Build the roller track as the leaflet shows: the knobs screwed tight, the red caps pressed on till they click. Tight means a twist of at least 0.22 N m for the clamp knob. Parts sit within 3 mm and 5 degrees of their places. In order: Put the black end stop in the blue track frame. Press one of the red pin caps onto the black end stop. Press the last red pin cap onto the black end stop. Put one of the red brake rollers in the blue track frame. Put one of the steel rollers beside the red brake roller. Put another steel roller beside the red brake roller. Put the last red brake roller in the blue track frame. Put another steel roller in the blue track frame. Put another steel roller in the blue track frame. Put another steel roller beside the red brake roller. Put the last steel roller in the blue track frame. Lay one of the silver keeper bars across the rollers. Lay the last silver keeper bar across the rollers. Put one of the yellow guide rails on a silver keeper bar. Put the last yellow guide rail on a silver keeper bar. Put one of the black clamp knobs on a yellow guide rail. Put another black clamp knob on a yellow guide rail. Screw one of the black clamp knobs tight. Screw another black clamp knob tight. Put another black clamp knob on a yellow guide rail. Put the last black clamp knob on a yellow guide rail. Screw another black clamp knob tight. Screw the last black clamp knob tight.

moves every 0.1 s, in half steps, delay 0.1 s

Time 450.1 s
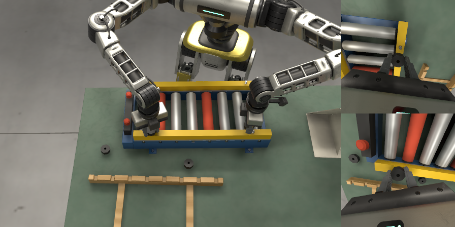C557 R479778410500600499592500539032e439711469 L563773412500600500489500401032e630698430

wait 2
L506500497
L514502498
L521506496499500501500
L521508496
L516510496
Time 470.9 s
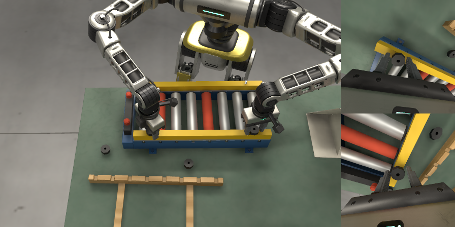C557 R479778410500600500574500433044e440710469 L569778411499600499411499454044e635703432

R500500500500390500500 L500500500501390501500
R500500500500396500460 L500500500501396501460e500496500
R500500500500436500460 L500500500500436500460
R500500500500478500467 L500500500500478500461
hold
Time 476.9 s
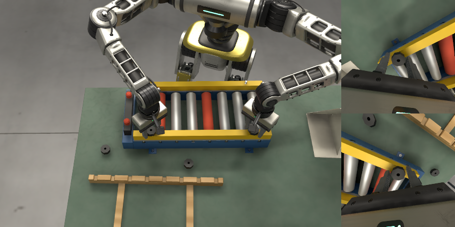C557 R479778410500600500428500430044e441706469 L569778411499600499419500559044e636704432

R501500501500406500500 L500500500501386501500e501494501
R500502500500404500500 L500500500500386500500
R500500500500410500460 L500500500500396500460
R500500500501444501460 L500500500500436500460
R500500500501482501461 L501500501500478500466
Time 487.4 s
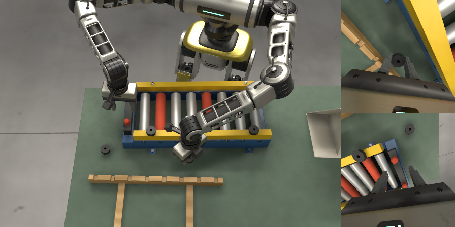C557 R453768425500600500400500501056e424700490 L512792390500600500574500567032e575714417

R448522436500414500500e522526460
R451536439499418501500
R455546444499426501500
R463550455497442500500
R475548468497460500500
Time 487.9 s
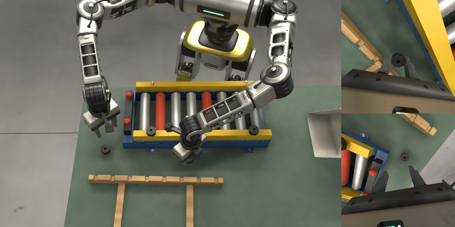C557 R438777407500600501432501427056e432710476 L512792390500600500574500567032e575714417

R488534484499478501500
R496518493499490501500
R497506497
hold
hold
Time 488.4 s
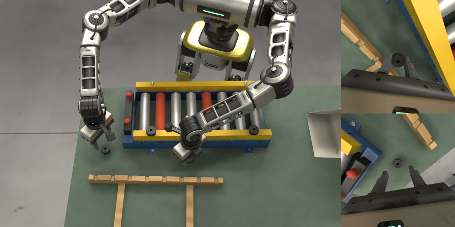C557 R435783403500600500444500417056e434714474 L512792390500600500574500567032e575714417

hold
R501520501500502500500
R500542503500504500500
R498558504500506500500
R499562501500506500500
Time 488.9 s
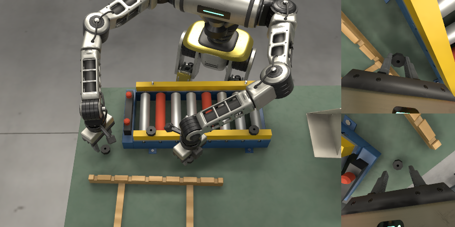C557 R435791404500600500441500419056e434718474 L512792390500600500574500567032e575714417

R500558500
R500548500
R499534501500500500500
R499520501
R500508500
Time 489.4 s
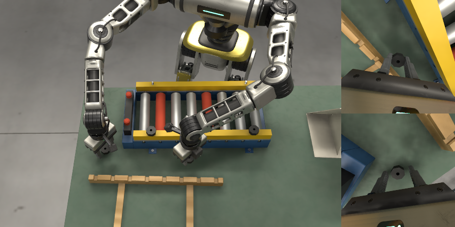C557 R435803404500600500440500420056e436724472 L512792390500600500574500567032e575714417

hold
hold
R500500500500500500460
R500500500500500500460
R500500500500500500461
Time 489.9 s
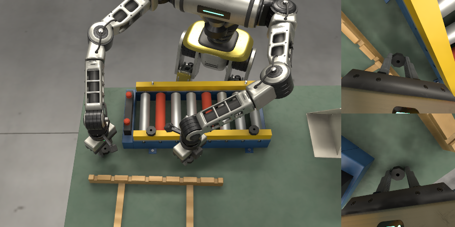C557 R435803404500600500440500420032e436724472 L512792390500600500574500567032e575714417

hold
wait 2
R500484500 L500480500
R500464500 L500460500
R500442500 L500440500
R500430500 L500430500
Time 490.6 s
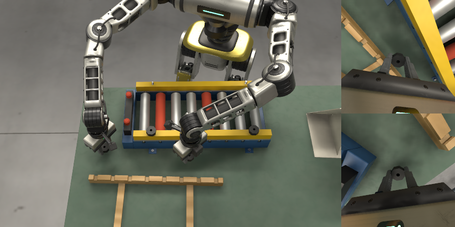C557 R435796404500600500440500420032e434720474 L512784390500600500574500567032e576709417

R501420499 L501424499
R500414500 L500426500
R500412500 L500438500
R501416501 L500454500
R500432500 L500476500
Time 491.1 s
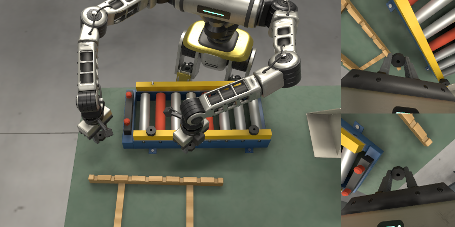C557 R435773404500600500440500420032e432709476 L512766390500600500574500567032e578701418

R500450500e504470502
R501472499
hold
hold
hold
hold
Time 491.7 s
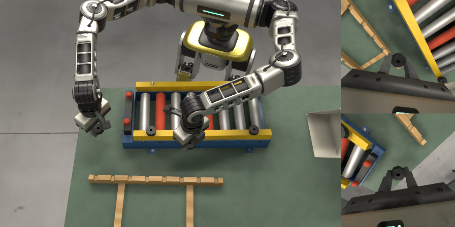C557 R435766404500600500440500420032e433705476 L512766390500600500574500567032e578700418

B499500501
B491500506
B477500516
B462499526
L504494504 B451499533
R501498501 B447498536
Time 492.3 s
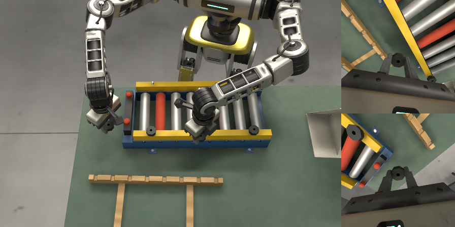C557 R449766411500600500446500416032e441705483 L526766402500600500569500572032e590700435

B449498535
R499500499 B457499530
B470499522
B486499511
R497504497
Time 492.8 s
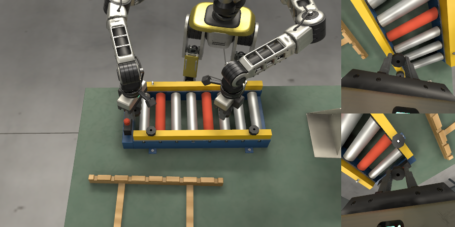C557 R466765422500600500455499411032e451705492 L544765421499600500561501579032e604700460

L497504497
hold
hold
hold
hold
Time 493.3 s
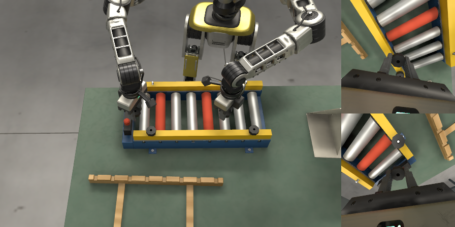C557 R465766421500600500455500411032e451705492 L543765420500600500562500579032e603700459

R504494510500480500500
R508486523500460500500
R512480533500442500500
R516480540500428500500
R517484544501422499500
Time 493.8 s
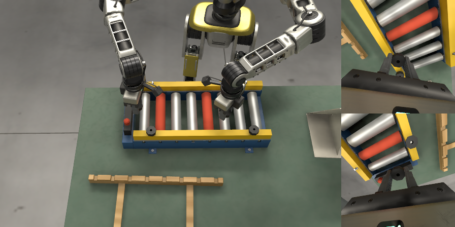C557 R468762428500600499496499400032e445703497 L543765421500600500562500579032e603700459

R519488546501418499500
R519496546501416499500
R519500546501416501500e477496528
R517500547501418501500e479496525
R516500546501418499500e479498525
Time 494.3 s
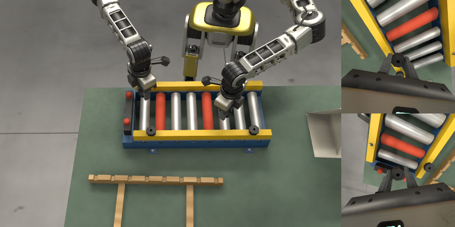C557 R473761441500600500569500428032e438702504 L543766421500600500562500579032e603701459

R517500544501416499500
R519504546500416500500
R519514546500416500500
R517524544503418500500
R514534541503424500500
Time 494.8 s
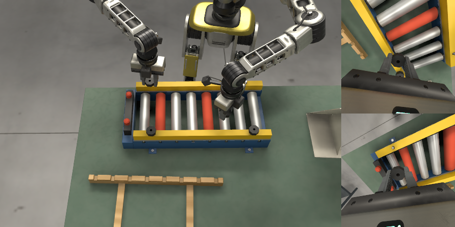C557 R477763453500600500600500492032e434704510 L543765421500600500562500579032e603700459

R513540537500434500500
R509538527500452500500
R508532517501470499500e499506501
R504520507501486499500
R501508501500496500500
